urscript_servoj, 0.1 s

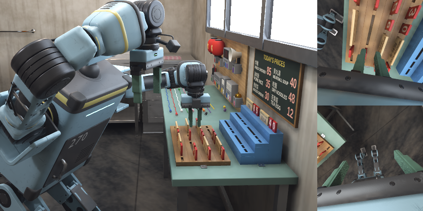R joints 161 30 -86 97 -53 107 -106, 415 -120 333, 0 0 -100, 0 -100 0, 110. L joints 118 66 -71 125 97 -104 -6, 416 308 112, 1 1 -100, 90 43 1, 22. Torso joints 330. Base. Camera 795 -901 541, -39 88 -27, 91 41 -1
servoj([2.8044, 0.5195, -1.5060, 1.6952, -0.9196, 1.8644, -1.8465]) # right
rq_move(0) # right
servoj([2.0628, 1.1568, -1.2322, 2.1785, 1.6939, -1.8193, -0.1010]) # left
rq_move(205) # left
set_torso([0.330])
set_base([0.000, 0.000, 0.0000])

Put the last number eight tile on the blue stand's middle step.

servoj([2.8035, 0.5203, -1.5063, 1.6963, -0.9200, 1.8634, -1.8465]) # right
servoj([2.0361, 1.0943, -1.2778, 2.2751, 1.6711, -1.7579, 0.0526]) # left
set_base([0.000, 0.000, -0.0001])
